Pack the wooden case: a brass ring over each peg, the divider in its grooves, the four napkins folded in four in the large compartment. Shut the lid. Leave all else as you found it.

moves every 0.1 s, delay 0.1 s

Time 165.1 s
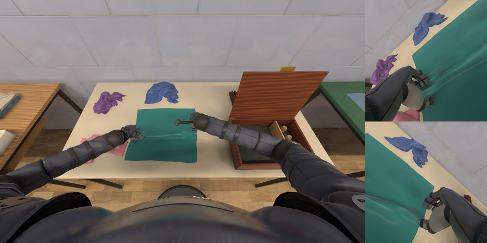C558 R515662346500600498495502600030t515524624i521569626m504569626r488570621l472572609e589607287 L431673333500600498504498400037t515477624i521425625m505425625r488429622l472427609e378597255 E500557

Lt500503500i500498500m499497501r500497500l500497500
hold
Lt500505500i500496500m499495500r500495500l500495500
Li499499500
Lt500505500i499498500m500493500r500495500l500495500
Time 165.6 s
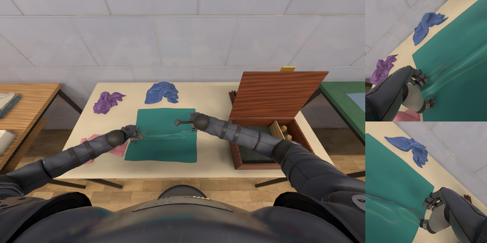C558 R515662346500600498495502600030t515524624i521569626m504569626r488570621l472572609e589607287 L431673333500600498504498400042t515480624i522423625m504424625r488425622l472424610e378597255 E500557

hold
Lm500496501
Li500499501
L500501500t500503500i501497501m500496501r500497500l501497500
hold
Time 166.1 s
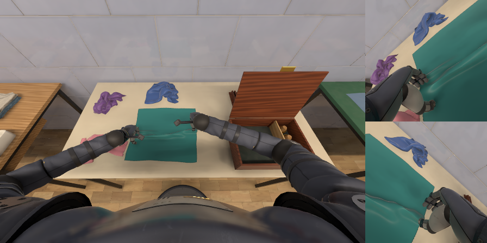C558 R515662346500600498495502600030t515524624i521569626m504569626r488570621l472572609e589607287 L431673333500600498504498400052t515485624i521420626m504418625r487420622l472418610e378597255 E500557

hold
Li500498500
Lt500504500i500495499m501496500r500497500l500497500
hold
Lm500496501
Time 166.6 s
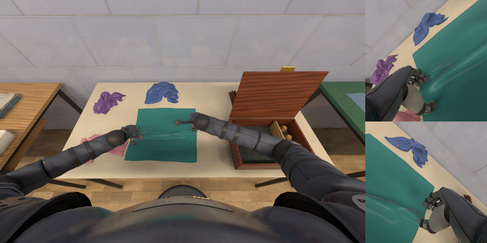C558 R515662346500600498495502600030t515524624i521569626m504569626r488570621l472572609e589607287 L431673333500600498504498400060t514490624i521415625m504415625r487416622l473413610e378597255 E500557

Li499500500m500497501
Li500501500m500498501
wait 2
Rt500499500i500501500m500501500r500501500l500501500 L500500500
R499500499t500497500i500503500m500503500r500503500l500503500 L500498500t501501500i500499501r500498500l500499500
R499500498t500496500r500503500l501504500 L500496501
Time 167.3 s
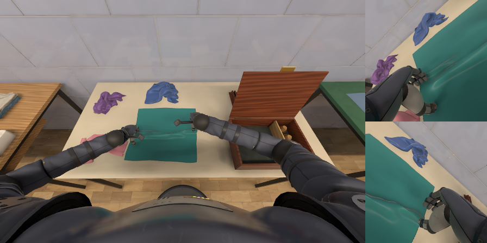C558 R515662346500600498495502600031t515524624i521570626m504570626r488570621l472572609e589607287 L431673332500600498504498400062t514491624i521415625m504413626r487415622l473413610e378597255 E500557

Ri500503500m500503500r500503500 L500493501t500502500i500499500m499499500r500498500l500498500
R500500498t500496500i500504500m500504500r500504500l500504500 L500492500m500500499
R500500497 L500492500t500502500i500498500r500498500l500498499
R500500497t501495500i500505499m500505499r500505500l500505500 L500493501
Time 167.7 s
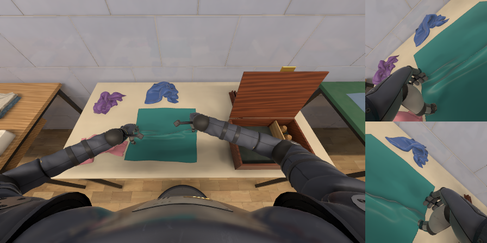C558 R514662345500600498495502600041t514519624i521575626m504575626r488576621l472578609e589608287 L431670333500600498504498400065t515493624i521413625m504413625r487413622l473412609e377595255 E500557

R500500498t501497500i500502499m500502499r500503500l500502500 L500494502t500503500i500498500m500498500r500498500l500497499
R500500498t500495500i500505500m500505500r500505500l500505500 L500494502t500502500
R500500497m500503500r500503500l500503500 L500494502t500503500i500498500m500497500r500498500l499495498
R500500497t500494500i500505500m500505500r500505500l500504500e501498502 L500495502r500498500
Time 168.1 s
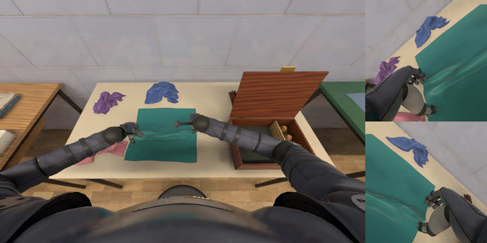C558 R514662344500600498495502600051t515514624i521580625m504580625r487581621l472583609e589608286 L431667333500600498504498400070t515495624i521411625m504411625r487411622l473410609e377594255 E500557

R499500497t500497500r500503500l500503500 L500496502t500502500i500498500m500498500r500497500l500497499
Rt500495500i500505500m500505500r500505500l500505500 L500496503
R500500498i500503500r500503500 L500496503t500502500i500498500m500498500r500498500l499496498
R500500497t500494500i500505500m500505500r500505500l501502500 L500496502t500502500
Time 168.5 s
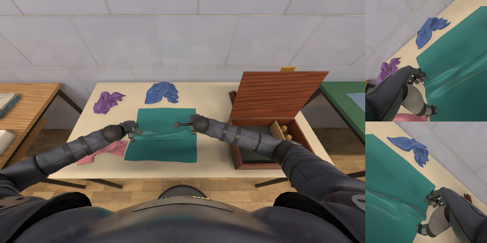C558 R514662343500600498495502600061t515509624i521585625m504585625r487586622l472588609e590607287 L431665335500600498504498400074t515497624i521409626m504409625r487408622l473407608e377594256 E500557

R500500497t500497500i500503500l500502499 L500496502t500503500i500497500m500498500r500498500l500497499
R500500497t500494500i500506500m500505500r500506500l500505498 L500496503
R500500498t500496500i500503500r500504500 L500496503t500502500i500498500m500498500r500498500l500495498
R500500498t500494500i500505500m500505500r500505500l500505498 L500496503r500498500e499496504
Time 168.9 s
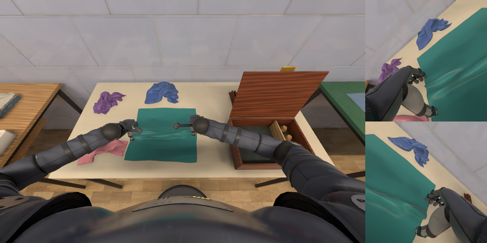C558 R514662342500600498495502600071t515504624i521590625m504590625r487591622l472592608e590608286 L431664336500600498504498400079t515500624i521406626m504407625r487406622l473405607e377593257 E500557

R500500498m500504500l500503499 L500496502t500501500i500499500m500498500
R499500498t500497500i500504500m500504500r500503500l500503499 L500497501
Rm500502500 L500498501
hold
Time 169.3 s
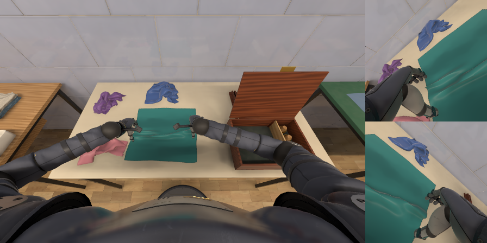C558 R514662341500600498495502600081t515499624i521595625m504595625r487595622l472597606e590608286 L431662336500600498504498400081t515501624i522405626m504405625r487405622l473403606e376592258 E500557

hold
hold
R500502501500501500500t500499500m500501500r500501500 L500501502t500501500i499499500m500499500r500499500l500499500
R500505502500502500500t500498500i500501500m500502500r500502500l500501500 L501502504t500504500i499496500m500497500r500496500l500497499
R499509504501503500500 L501504507500501500500m500497500
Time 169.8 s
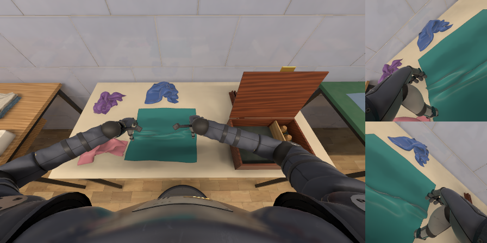C558 R514663342500600498497502600083t515497624i521596625m504596625r487596622l472597606e589608286 L431663338500600498504498400085t515503624i521403626m504404625r487403622l473403606e377593258 E500557

R498511506501503500500 L501505510501503500500t500504500i500496500m500496500r500496500l499497498
R499511505501503500500 L501506512501503500500m500497500r500497500l499497499
R500510504 L501507511501502500500t500504499i500496499m500496500r500496500l500497498
R499508502501501500500 L501507510501502500500m500497500l500499499
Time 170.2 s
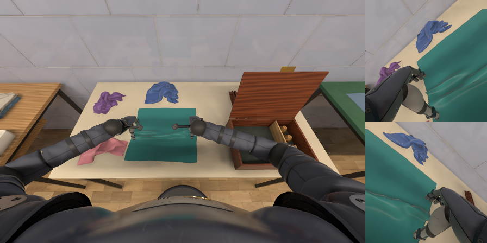C558 R513668344500600499501501600085t515496624i521596625m504597625r487597622l472596607e587610285 L431665342500600499500499400094t515508624i521399625m504399625r487398622l472399604e379595261 E500557

R499507501 L500507508501502500500i500498500l500499500
R500507500 L501508506m500499500l500499500
R501506500 L500509503l500499500
R500506500 L500509501
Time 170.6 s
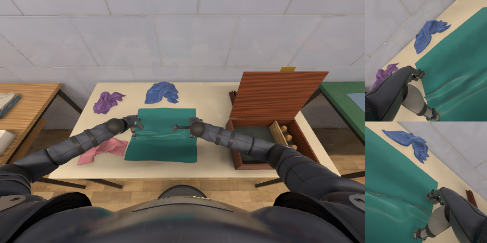C558 R513671344500600499501501600085t515496624i521596625m504597625r487597622l472596607e586611285 L432668345500600499498499400096t515510623i521397625m504397625r487397622l472398603e380596262 E500557

R500506500 L500509500
R500506499 L500510500
R500505499 L500509500
R500504500 L500506500
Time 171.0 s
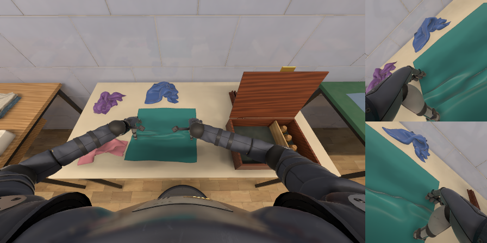C558 R513673344500600500501500600085t515496624i521596625m504597625r487597622l472596607e585612284 L432673345500600499498499400096t515510623i521397625m504397625r487397622l472398603e382598262 E500557

L500504500
R500503500
L500503500
hold
Lm500499501
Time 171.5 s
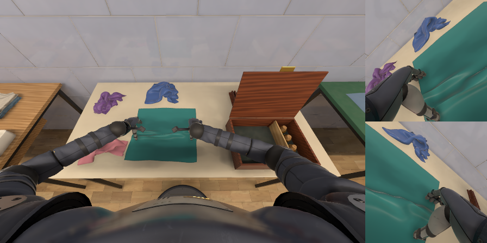C558 R513674345500600500501500600085t514496624i521596625m504597625r487597622l472596607e585612284 L431674346500600501498501400096t515510623i521397625m504397625r487397622l472398603e382599262 E500557

Rt501504500i500496500m500495501r500496500l500496502 Lt500492501i500505501m500505501r500504500l500503502
Rt501505500i500495500m500494501r500495500l500495502 Li500506500m500506500
Ri500495500r500495500l500495502 Lt500493501m500505500r500505500l500503502
Rt500505500i500495500m500495500r500495500l500495501 Lt500495500i500503499m500506500r500505500l500502501
Rt500505500i500495500m500495500r500495500l500496500 Lt500495500i500505500m500506501r500505500l501503502
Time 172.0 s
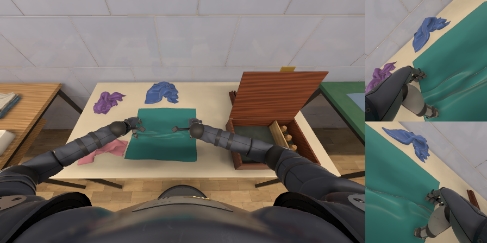C558 R513673345500600501501499600076t515501624i521591625m504594625r487592622l472590609e585612284 L431674346500600501498501400086t515502624i521403625m504400625r487402622l472401605e382599262 E500557

Rt500505500i500495500m500495500r500495500l500496500 Li500506500m500506501r500505500l500505502
Rt500505500i500495500m500495501r500495500l500496500 Lt500495500i500506500m500506501r500505500
Rt500505500i500495500m500495501r500495500l500495500 Lt500495500i500506500m500506500r500505500l500502501
Rt500505500i500495500m500495500r500495500l500495500 Lt500495500i500506500r500505500l501509502
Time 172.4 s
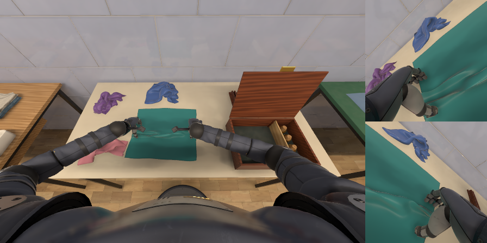C558 R513673345500600500501500600066t515506624i521584625m504590625r487585622l472584609e585612284 L431673346500600501498501400074t515497624i521410625m504404625r487408622l472406607e382599262 E500557

Rt500505500i500495500m500495500r500495500l500496500 Lt500495500i500506500m500505500r500505500l501510502
Rt500505500i500495500m500495500r500495500l500495500 Li500506500m500506501r500505500
Rt500505500i500495500m500495500r500495500l500495500 Lt501495500i500506500r500505500l500504500
Rt500505500i500495500m500495500r500495500l500495500 Lt501495500i501505500m500505500r500505500l500503500
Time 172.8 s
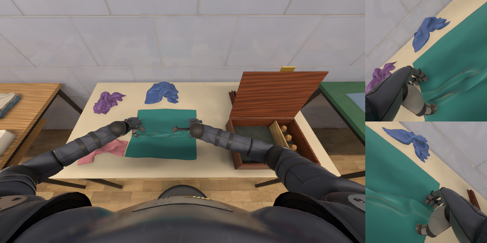C558 R513673345500600500501500600057t515510624i521580625m504585625r487580622l472578609e585612284 L431674346500600500498500400065t514493624i520416625m504409625r487414622l473416610e382599262 E500557

Rt500505500i500495500m500495500r500495500l500495500 Lt500495500i501505500m500505500r500505500l500503500
Rt500505500i500495500m500495500r500495500l500495500 Lt500496500i500505500m500505500r500505500l500503500
Rt500505500i500495500m500496500r500495500l500495500 Lt500495500i500505500m500505500r500505500l500503500
Rt500505500i500495500m500496500r500495500l500495500 Lt500496500i500504500m500505500r500505500l500503500
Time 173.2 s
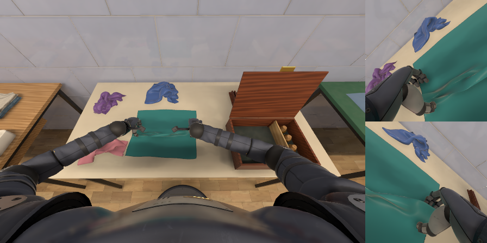C558 R513673345500600500501500600047t515515624i521574625m504579625r487574622l472571609e585612284 L431673346500600500498500400055t515488624i521422625m504414625r487420622l473420610e382599262 E500557

Rt500505500i500495500m500496500r500495500l500495500 Lt500496500i500504500m500505500r500505500l500503500
Rt500505500i500495500m500496500r500495500l500495500 Lt500496500i500504500m500504500r500505500l500503500
Rt500505500i500495500m500496500r500495500l500495500 Lt500496500i500504500m500504500r500505500l500504500
R501504500t500505500i500495500m500496500r500495500l500494500 Lt500495500i500504500m500504500r500505500
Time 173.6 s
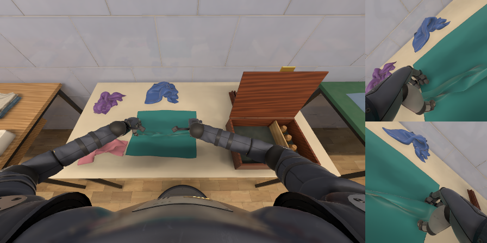C558 R513673345500600500501500600037t515519624i521569625m504574625r487567622l472565609e585612284 L432673346500600500498500400046t515484624i521427625m504420625r487427622l473424609e382599262 E500557

Rt500505500i500495500m500496500r500495500l500494500 Li500504500m500504500r500505500l500504500
Rt500506500i500495500m500496500r500495500l501494500 Lt500495500i500504500m500504500r500505500l500504500
Rt500506500i500495500m500496500r500495500l501494500 Lt500495500i500504500m500504500r500505500l500504500
Rt500506500i500495500m500496501r500495500l500494500 Lt500495500i500504500m500504500r500505500l500505500
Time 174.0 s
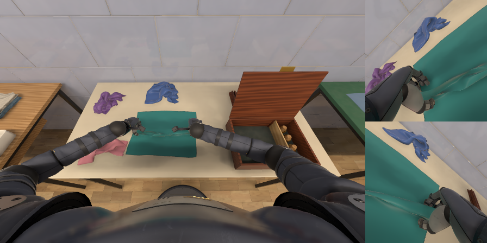C558 R513673345500600500501500600027t515523625i521563625m504569625r487561622l472558609e585612285 L432673346500600500498500400038t515481624i521431625m504425625r487433622l473429609e382599262 E500557

Rt500506500i500495500m500496501r500495500l500494500 Lt501495500i500504501m500504501r500505500l500505500
Rt500507500i500495500m500495500r500495500l500495500 Lt501494500i500504501m500504501r500505500l500505500
Rt500507500i500494500m500495500r500495500 Lt500494500i500505500m500504500r500505500l500506500
Rt500507500i500494500m500495500r500494500 Lt500495500i500507500m500505500r500506500l500506500
